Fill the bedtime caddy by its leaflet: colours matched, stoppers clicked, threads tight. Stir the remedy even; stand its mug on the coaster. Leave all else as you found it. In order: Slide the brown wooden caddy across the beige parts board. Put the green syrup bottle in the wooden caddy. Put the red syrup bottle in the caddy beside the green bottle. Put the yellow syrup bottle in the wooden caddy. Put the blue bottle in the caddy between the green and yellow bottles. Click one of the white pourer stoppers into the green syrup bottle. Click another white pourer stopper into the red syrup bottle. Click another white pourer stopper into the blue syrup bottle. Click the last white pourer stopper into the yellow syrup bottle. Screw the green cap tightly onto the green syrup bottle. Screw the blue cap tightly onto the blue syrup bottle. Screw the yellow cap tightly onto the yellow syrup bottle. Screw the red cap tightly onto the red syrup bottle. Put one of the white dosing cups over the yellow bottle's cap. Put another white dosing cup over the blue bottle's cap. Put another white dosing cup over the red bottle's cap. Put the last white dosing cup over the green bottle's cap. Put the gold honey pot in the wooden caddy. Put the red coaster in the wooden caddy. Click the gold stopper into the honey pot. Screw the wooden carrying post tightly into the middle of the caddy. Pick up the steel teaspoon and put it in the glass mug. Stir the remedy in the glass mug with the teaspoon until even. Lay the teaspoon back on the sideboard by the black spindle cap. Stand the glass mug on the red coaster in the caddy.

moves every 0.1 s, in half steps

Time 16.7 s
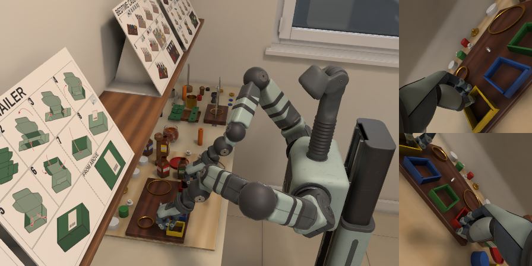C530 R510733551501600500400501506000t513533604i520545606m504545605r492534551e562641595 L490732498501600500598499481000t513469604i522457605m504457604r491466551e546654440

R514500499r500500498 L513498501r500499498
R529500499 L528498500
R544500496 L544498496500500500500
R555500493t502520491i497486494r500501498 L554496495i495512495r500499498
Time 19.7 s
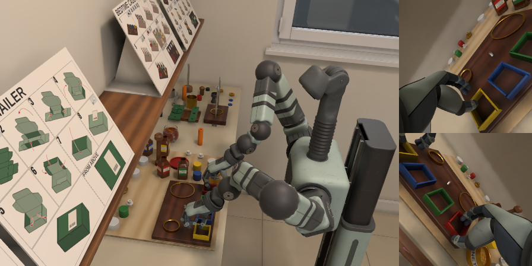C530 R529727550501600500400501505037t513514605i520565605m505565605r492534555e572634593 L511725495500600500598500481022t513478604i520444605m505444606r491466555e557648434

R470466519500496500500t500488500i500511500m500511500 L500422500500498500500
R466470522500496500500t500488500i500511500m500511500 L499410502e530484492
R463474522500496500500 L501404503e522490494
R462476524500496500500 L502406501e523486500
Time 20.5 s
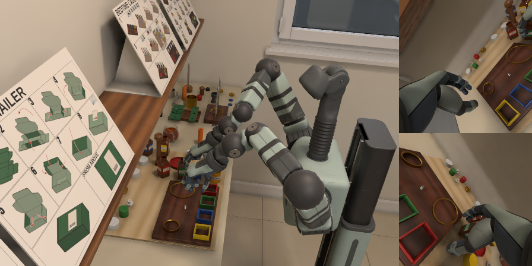C530 R511717561502600500400502499064t513501605i520577605m506577605r492534555e574637608 L511687495501600501598499482022t513478604i520443605m505444606r491466555e571639435

R462484529499496502500 L500460500499498502500e509486512
R464488530 L502476501e504492509
R468490534500496500500 L502488501500498500500
R468494537500496500500
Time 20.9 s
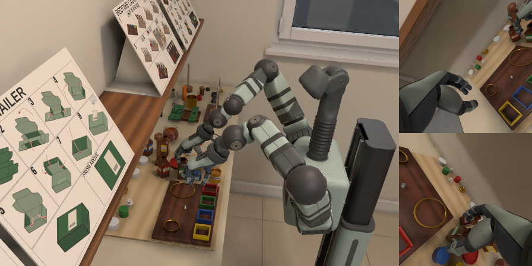C530 R504715567502600500400502496064t513501605i520577605m506578605r492534555e573639612 L511683495500600500599500484022t513478604i520443605m505444606r491466555e572638436

R471498541
R478500540500498500500
R485502533
R491502523
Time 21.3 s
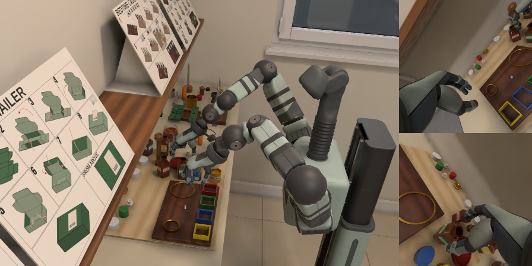C530 R499716574503600500400503495064t513501605i520577605m506578605r492534555e573642616 L511683496500600500599500484022t513478604i520443605m505444606r491466555e572638436

R496500511 L503498499
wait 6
L503500499
hold
hold
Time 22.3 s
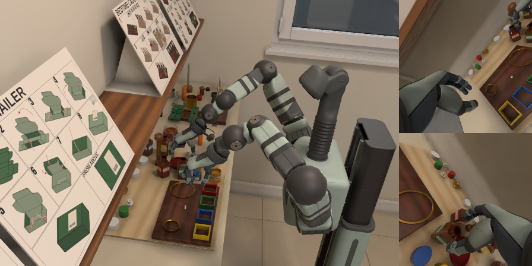C530 R499716575502600500400502495064t513501605i520577605m506578605r492534555e573643617 L511684495500600500599500484022t513478604i520443605m505444606r491466555e572638436

hold
R503512499
R504528500499500502500t500501500i500498500m500499500
R504542500t500504500i500495500m500495500
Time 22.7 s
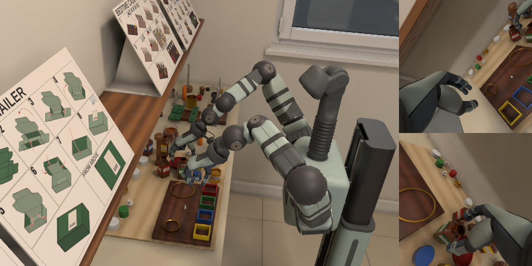C530 R499720575502600500400502495062t513501605i520576605m506577605r492534555e572644617 L511684495500600500599500484022t513478604i520443605m505444606r491466555e572638436

R503548499i500495500e478522506
R503540499t500504500i500495500m500495500e479520504
R503526499t500504500i500495500m500495500e485514502
R503512499t500504500i500495500m500495500 L503498499
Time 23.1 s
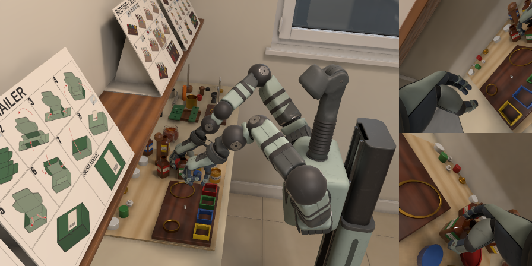C530 R499728575502600500400502495051t513506605i520569605m505570606r492534555e569647618 L511684495500600500599500484022t513478604i520443605m505444606r491466555e572638436

Rt500504500i500495500m500495500
R502500501t500504500i500495500m500495500
Rt500504500i500495500m500495500
Rt500504500i500495500m500495500
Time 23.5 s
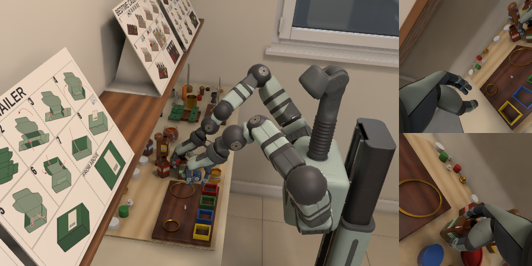C530 R499728575502600500400502495040t513511605i520564605m505564606r492534555e568648619 L511683495500600500599500484022t513478604i520443605m505444606r491466555e572638436

R503498499t500504500i500499500m500494500
Rt500504500i500501500m500494500
Ri499498499m500498499
Rt500512498i499493499m500495498r500500499
Rt501519496i499490498m500491496r500500497
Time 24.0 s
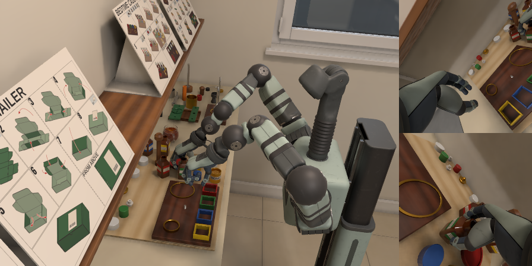C530 R499728575502600500400502495036t513513605i520562605m505562606r492534555e569647619 L511683495500600500599500484022t513478604i520443605m505444606r491466555e572638436

R503496499t501522495i499490498m499489496
R502486497502502501500t501522495i499488498m499488496
R502472489r500500498
R505460473500504500500r500500498
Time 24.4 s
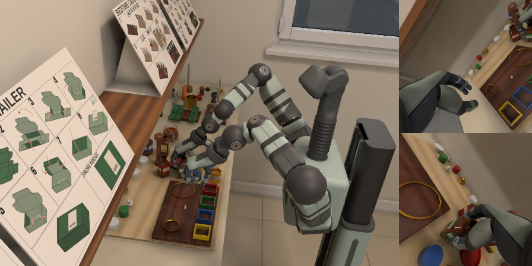C530 R500725574501600500400501496034t513514605i520561605m505561605r492534552e569646617 L511683495500600500599500484022t513478604i520443605m505444606r491466555e572638436

R512452453500506500500r500500498
R525454431500508500500
R539466419498508499500r500500498
R551478411499508497500
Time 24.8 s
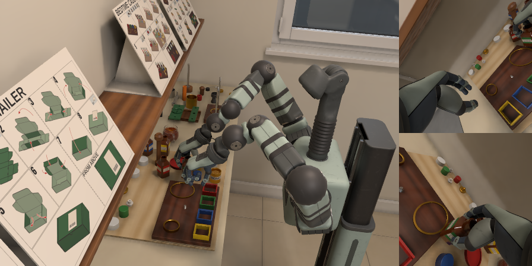C530 R504717560502600499400502501034t513514605i520561605m505561605r492534550e570639606 L511683495500600500599500484022t513478604i520443605m505444606r491466555e572638436

R555488412501510498500
R558496411500510500500r500501499e498482422
R555500416500508500500
R548502428498508499500
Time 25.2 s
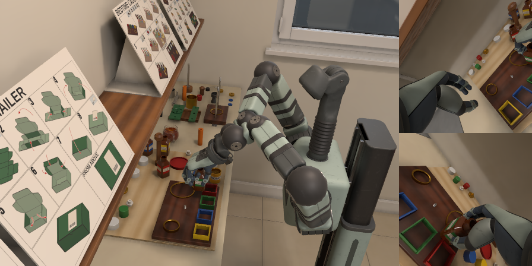C530 R516716541502600500400502508034t513514605i520561605m505561605r492534548e571634590 L511684495500600500599500484022t513478604i520443605m505444606r491466555e572639436

R541504443498506499500
R529504464501504498500r500501499
R518502478
R509500489
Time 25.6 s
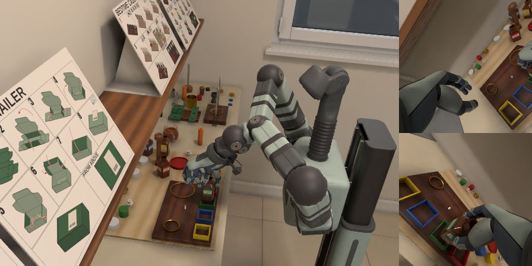C530 R522717532503600500401503512034t513514605i520561605m505561605r492535547e572633580 L511683495500600500599500484022t513478604i520443605m505444606r491466555e572638436

R504498498497500501500
hold
hold
hold
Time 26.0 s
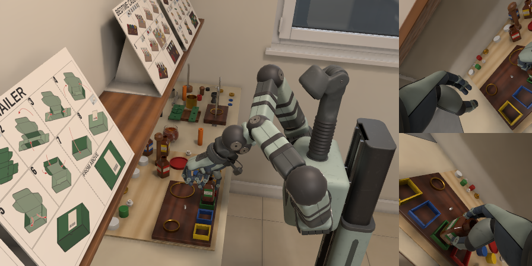C530 R522717531503600499401503512034t513514605i520561605m505561605r492536547e572633580 L511684495500600500599500484022t513478604i520443605m505444606r491466555e572638436

hold
hold
R502506504497502501500
R502516504495504501500
R502522504495502501500
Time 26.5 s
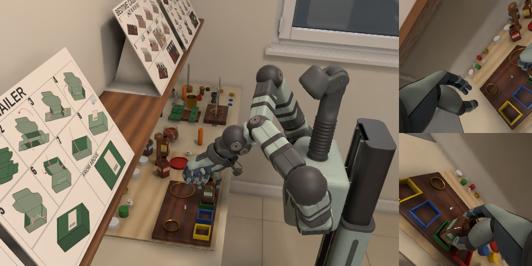C530 R522718531502600497401503513034t513514605i520561605m505561605r492536547e571634580 L511684495500600500599500484022t513478604i520443605m505444606r491466555e572638436

R503524502
R502522501
R502518501
R503510502
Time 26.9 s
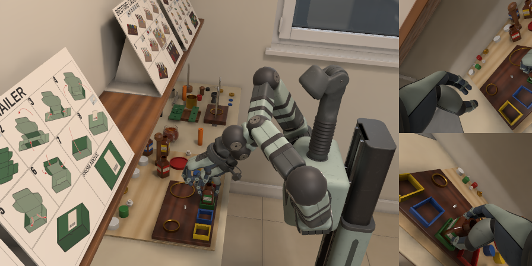C530 R522724531502600496401503513034t513514605i520561605m505561605r492536547e568635579 L511684495500600500599500484022t513478604i520443605m505444606r491466555e572638436

R503502502
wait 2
Rt501512498i499494499m500495499
R502498501t500501500i500500501m500499500
Rt500499500i500501500m500501500
R502498501
Rt500499500i500501500m500501500
Ri500501500m500501500
Rt500496500i500505500m500505500
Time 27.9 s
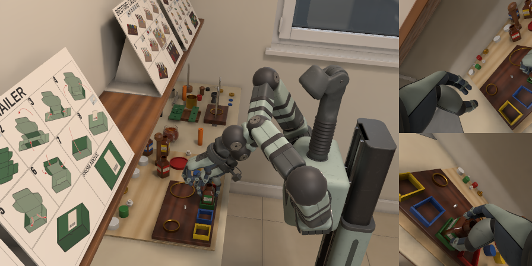C530 R522724531502600496401503513039t512511605i520563606m505563605r492536547e568635579 L511684495500600500599500484022t513478604i520443605m505444606r491466555e572639436

Rt500494500i500509500m500509500r500499504
Rt500495500
Rt500499500r500500505
R503496502r500499505
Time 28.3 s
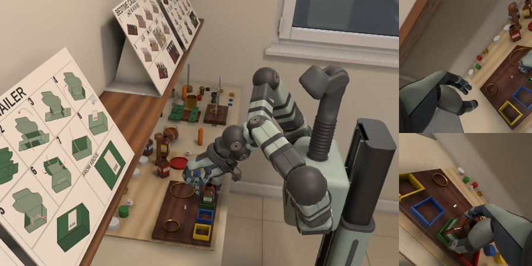C530 R522724531502600496401503513053t512506605i520572606m505571605r492535551e568635579 L511684495500600500599500484022t513478604i520443605m505444606r491466555e572638436

R503486502500498500500
R504474505500496500500t500498500i500503500m500503500
R503462511499490502500t500494500i500506500m500506500r500500501
R499458521501482503500
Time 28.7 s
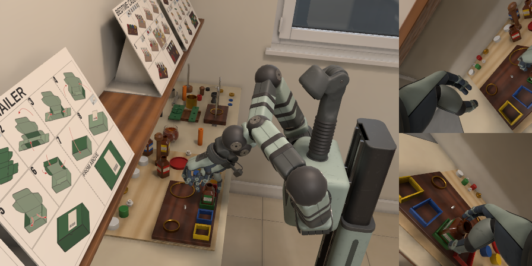C530 R523719532502600496400502509057t512505605i520575606m505574605r492534555e571633583 L511684495500600501599500484022t513478604i520443605m505444606r491466555e572638436

R487466537502478501500
R472476551500474500500
R454488561500470500500e489526589
R439496571502468501500e485538591
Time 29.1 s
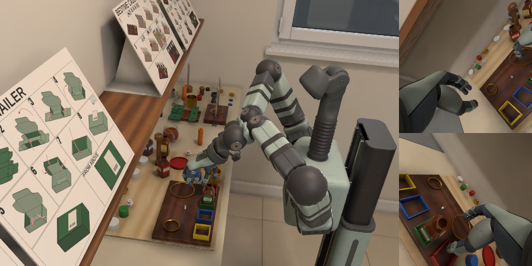C530 R516713542502600497401502490064t512501605i520578606m505577605r492534555e572635599 L511683495500600501599500484022t513478604i520443605m505444606r491466555e572638436

R430500574502466501500
R428502573502466501500
R426504572501464503500
R426506572501464503500
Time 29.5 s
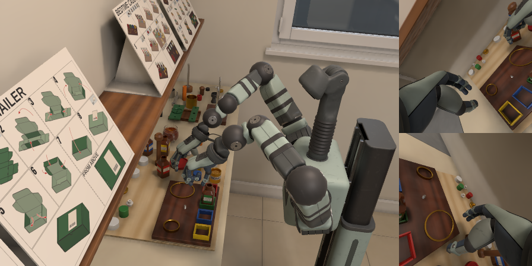C530 R500714558503600498407502464064t512501605i520578606m505577605r492534555e569644615 L511683495500600500599500484022t513478604i520443605m505444606r491466555e572639436

R427506571502466501500
R431504568503468502500
R441504556502472504500
R454502545501478503500
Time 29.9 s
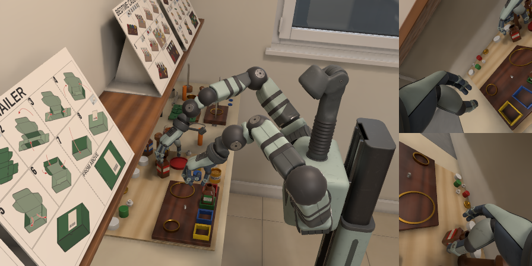C530 R485716572502600500417502444064t512501605i520578606m505577605r492534555e565651619 L511684495500600500599500484022t513478604i520443605m505444606r491466555e572639436

R470500531500484500500
R483500518500490500500
R494500506
hold
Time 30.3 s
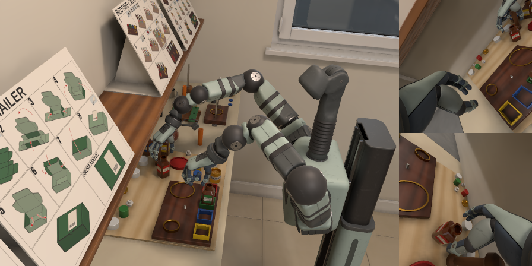C530 R480716577502600500423501437064t512501605i520578606m505577605r492534555e563654618 L511683495500600500599500484022t513478604i520443605m505444606r491466555e572639436

hold
R502498501
hold
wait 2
R501512498
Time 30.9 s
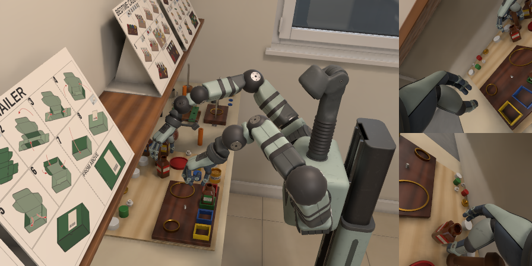C530 R480716577502600500422501437064t512501605i520578606m505577605r492534555e563654618 L511683495500600500599500484022t513478604i520443605m505444606r491466555e572639436

R502526497502502501500m500498500
R503540499t500504500i500497500m500495500
R503546499
R503538499m500495500
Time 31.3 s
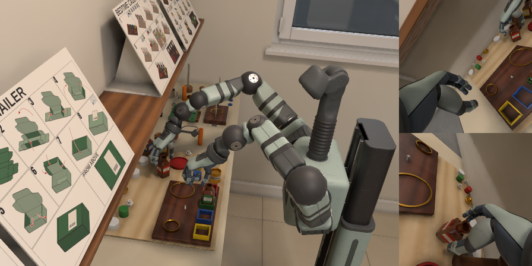C530 R480724576502600501422502438058t512503605i520576606m505574605r492534555e561656619 L511683495500600500599500484022t513478604i520443605m505444606r491466555e572639436

R503526499t500503500i500497500m500495500
R503512499t500503500m500495500
Rt500504500i500497500m500495500
R500498500i500497500m500495500
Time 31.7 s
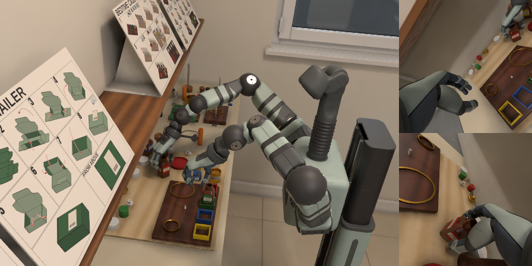C530 R481728576502600500422502438050t512507605i520573606m505568605r492534555e560658620 L511683495500600500599500484022t513478604i520443605m505444606r491466555e572639436

Rt500504500m500495500
Ri500497500m500495500
Rt500504500i500497500m500495500
Rt500504500i500497500m500500499
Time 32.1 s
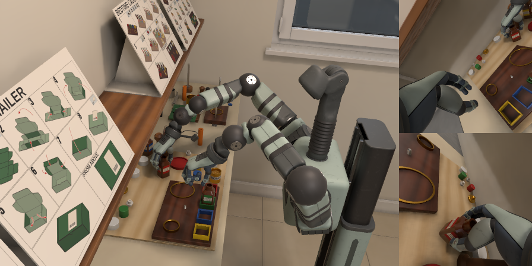C530 R480728576502600500422502438042t512511605i520569606m505563606r492534555e560658620 L511683495500600500599500484022t513478604i520443605m505444606r491466555e572639436

Rt500504500i500496500m500501500
Rt500499500i500495500
Ri500494500
R503498499i500494500
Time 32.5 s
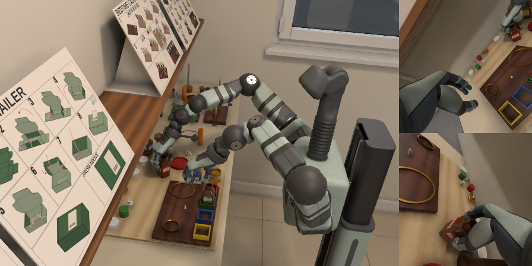C530 R480728576502600500422502438039t512512605i520564606m505564606r492534555e560658620 L511683495500600500599500484022t513478604i520443605m505444606r491466555e572639436

R509490496500504500500t500501500i500498500
R517482494500508500500t501509499i500496499m500495499r500500499e509494508
R533474487500514500500t501518497i499492498m500492498r500500498
R546472481500522500500t502523495i499489497m500489496r500500497
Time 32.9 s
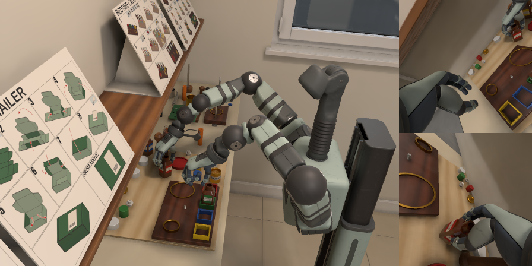C530 R484725575502600500418502442036t513513605i520561606m505563606r492534554e563656621 L511683495500600500599500484022t513478604i520443605m505444606r491466555e572638436

R560468470500528500500
R569468462500534500500t502523495i499488497m500488496r500500498
R572472457501536498500r500500498
R572478457501536498500r500500498
